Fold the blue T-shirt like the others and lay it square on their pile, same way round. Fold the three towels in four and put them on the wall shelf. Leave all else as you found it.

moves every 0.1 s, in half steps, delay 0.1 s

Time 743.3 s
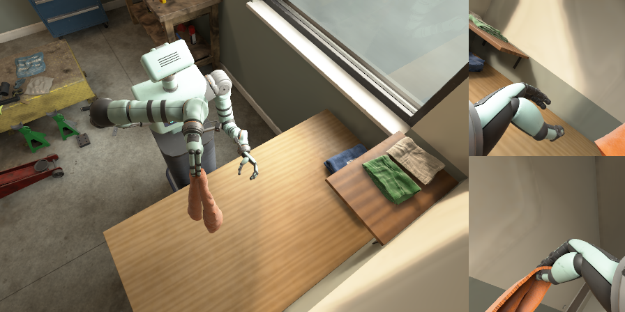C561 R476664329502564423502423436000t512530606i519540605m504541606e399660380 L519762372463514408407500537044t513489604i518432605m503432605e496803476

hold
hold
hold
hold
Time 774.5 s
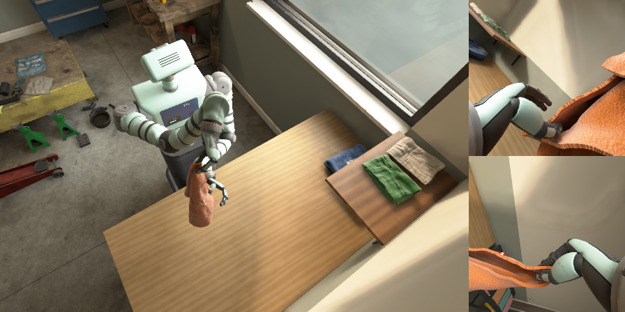C561 R475670334438561452549482415000t512530606i519540605m504541606e444701379 L485760339486499401401500514036t513485604i518436606m503436605e497793444

L501514506
L499514506
L500516508
L500514508
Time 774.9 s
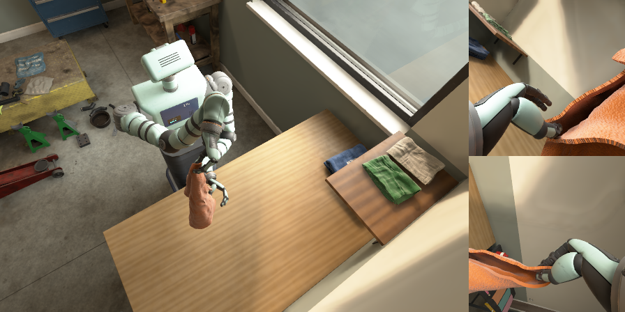C561 R475670334438561452549482415000t512530606i519540605m504541606e444701379 L486764340486499401401500514036t513485604i518436606m503436605e497794447

L499508504
hold
hold
hold
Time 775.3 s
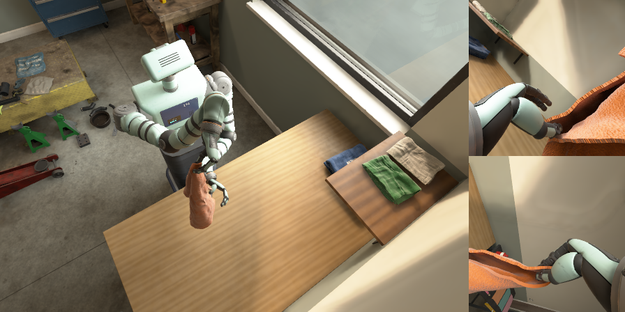C561 R475670334438561452549482415000t512530606i519540605m504541606e444701379 L486766340486499401401500514036t513485604i518436606m503436605e497795448

hold
hold
hold
hold
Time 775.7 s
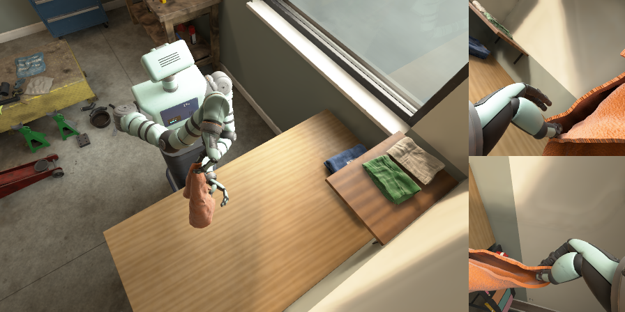C561 R475670334438561452549482415000t512530606i519540605m504541606e444701379 L486766340486499401401500514036t513485604i518436606m503436605e497795448

hold
hold
hold
hold
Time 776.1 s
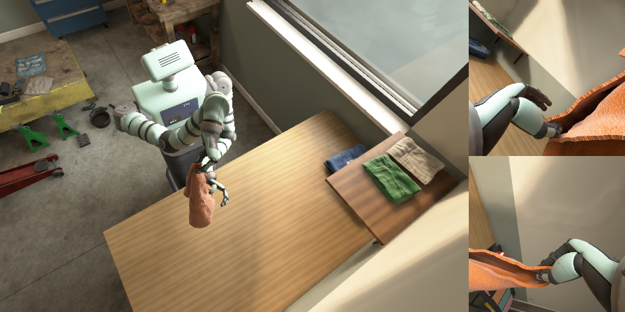C561 R475670334438561452549482415000t512530606i519540605m504541606e444701379 L486766340486499401401500514036t513485604i518436606m503436605e497795448

hold
hold
hold
hold
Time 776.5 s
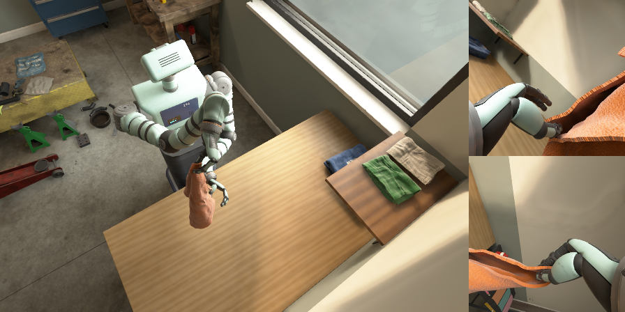C561 R475670334438561452549482415000t512530606i519540605m504541606e444701379 L486766340486499401401500514036t513485604i518436606m503436605e497795448

hold
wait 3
Lt500497500i500504500m500503500
Lt500495500i500506500m500505500
Li500506500
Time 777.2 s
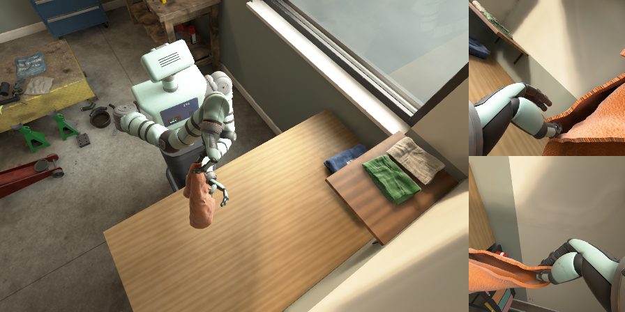C561 R475670334438561452549482415000t512530606i519540605m504541606e444701379 L486766340486499401401500514033t513484604i518438606m503438605e497795448

Lt500496500i500506500m500505500
Lt500496500i500506500m500505500
Lt500496500i500506500m500505500
Lt500496500i500506500m500505500
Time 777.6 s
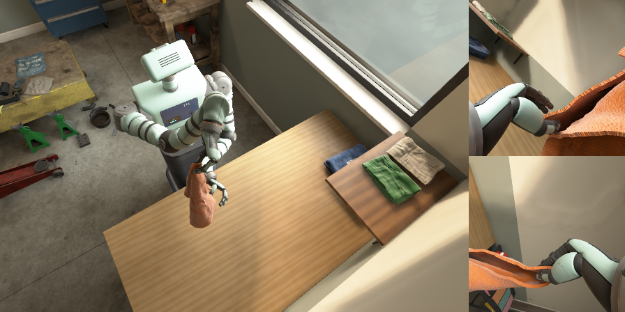C561 R475670334438561452549482415000t512530606i519540605m504541606e444701379 L486766340486499401401500514021t513479604i518446606m503444605e497795448

Lt500496500i500506500m500505500
Lt500496500i500507500m500505500
Lt500495500i500507499m500505500
Lt500495500i500507499m500505500
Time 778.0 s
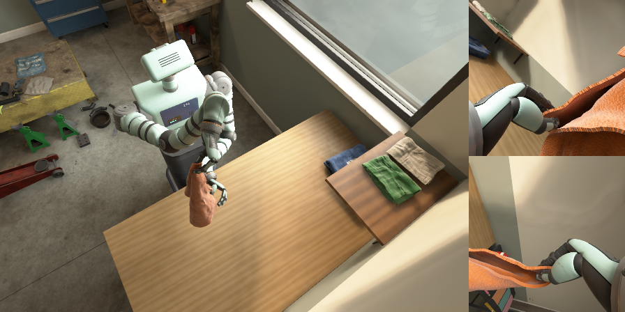C561 R475670334438561452549482415000t512530606i519540605m504541606e444701379 L486766340486499401401500514010t513474605i518453606m503450605e497795448

Lt500495500i500506499m500505500
Lt500495500i500505499m500505500
Lt500494500i500505499m500505500
Lt500493500m500505500
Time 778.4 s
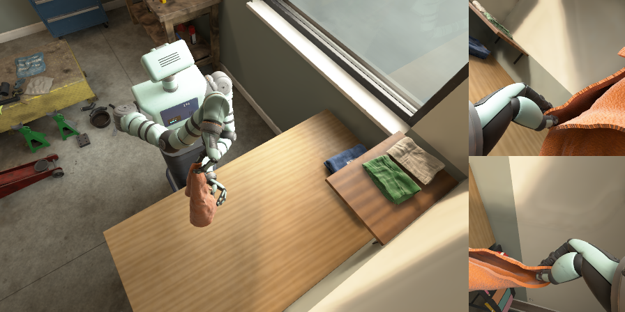C561 R475670334438561452549482415000t512530606i519540605m504541606e444701379 L486766340486499401401500514002t513471605i518457606m503455606e497795448

Lt499497499m500506499
Lt500490497i499506498m500504498
Lt501481493i498511495m501506496
Lt502473490i497515493m501508496
Lt502472489i496516492m501509495
hold
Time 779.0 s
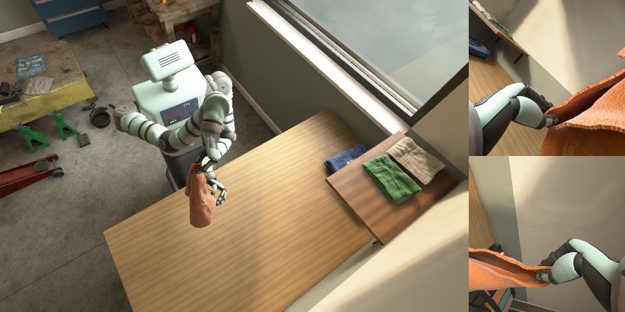C561 R475670334438561452549482415000t512530606i519540605m504541606e444701379 L486766340486500401401500514000t513470606i520458605m504458606e497795448

hold
hold
hold
hold
hold
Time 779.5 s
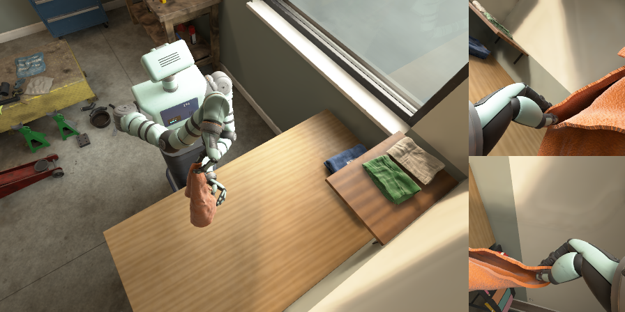C561 R475670334438561452549482415000t512530606i519540605m504541606e444701379 L486766340486500401401500514000t513470606i519458606m504458606e497795448

hold
hold
hold
hold
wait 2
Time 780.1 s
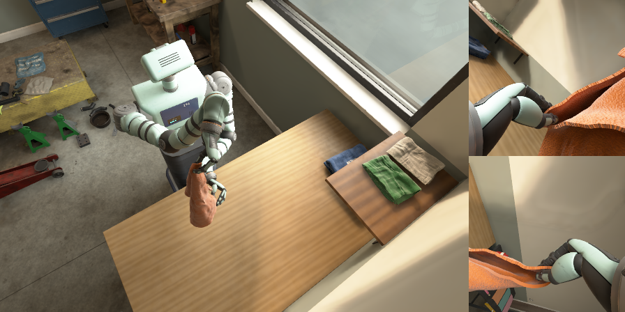C561 R475670334438561452549482415000t512530606i519540605m504541606e444701379 L486766340486499401401500514000t513470606i519458606m504458606e497795448

hold
R494502499498494488500 L510494510505500495500
R489506496495490476500 L522492516509502492500e531498510
R484506493494490471500 L526494517508504490500
R484506493494490471500 L524494517508504490500
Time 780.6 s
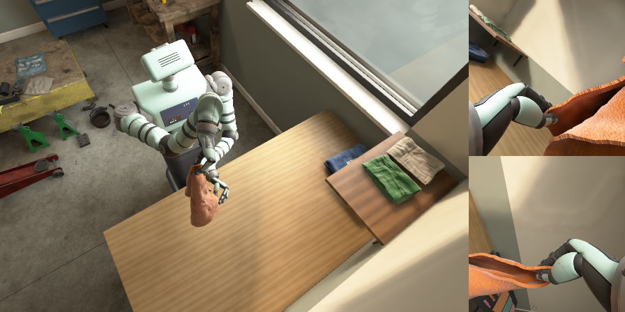C561 R474671333448567447550474418000t512530606i519540605m504541606e443705377 L489766342485504401401503515000t513470606i519458606m504458606e500795449

R487506495494490473500 L524492517509502492500
R487506495496490472500 L524492517509502492500
R487506495496490470500 L526494519510504490500
R486506493494490473500 L524494519510504490500e537494513
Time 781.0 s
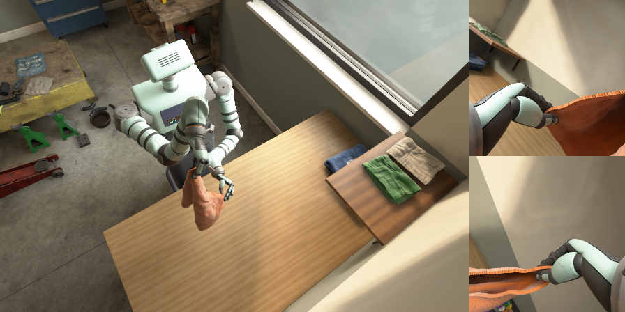C561 R472674331468574441549460423000t512530606i519540605m504541606e440712371 L495765346483512402402508518000t513470606i519458606m504458606e506795452

R486508493494490473500e473532469 L524492517508504490500e537492511
R487510495494490473500 L524492516508504490500e533492512
R487510495494490473500 L522492516510502490500e531490510
R485510495494490471500 L520492516512502489500
